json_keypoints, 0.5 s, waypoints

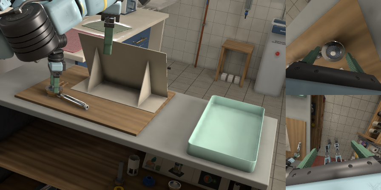R 481 -130 447, 0 0 -100, 0 -100 0, 110. L 264 431 54, 0 -1 -100, -29 96 -1, 84. Base. Camera 483 -1146 754, 10 91 -40, 99 -5 13
{"right": {"points": [481.2, -130.0, 566.5, 481.5, -64.8, 446.7, 481.5, -194.8, 446.4]}, "left": {"points": [263.6, 432.8, 174.0, 249.0, 481.2, 53.3, 279.1, 381.2, 54.8]}, "base": [0.0, 0.0, 0.000]}

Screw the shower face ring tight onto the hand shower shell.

{"right": {"points": [481.5, -130.0, 566.1, 481.7, -64.7, 446.2, 481.7, -194.7, 446.0]}, "left": {"points": [263.8, 433.3, 174.0, 212.6, 439.9, 53.8, 315.6, 422.6, 54.3]}}
